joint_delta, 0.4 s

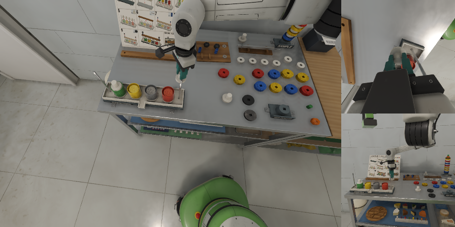R joints 50 84 -105 91 -96 75 -46, 807 -20 130, 0 0 -100, -100 1 0, 23. Torso joints 488. Base. Head -24 69. Camera 493 172 583, 33 -15 -93, -41 -91 0

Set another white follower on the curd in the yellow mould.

R359493521432510513570492 B500500500
